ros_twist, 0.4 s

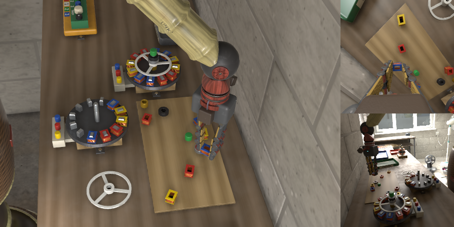R 685 -203 72, 0 0 -100, -71 71 0, 27. Camera 355 -916 984, 21 66 -72, 96 -26 4

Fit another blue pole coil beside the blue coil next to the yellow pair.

twist: {linear: {x: -0.150, y: 0.158, z: 0.039}, angular: {x: 0.00, y: 0.00, z: 1.38}}
gripper: {position: 0.022}
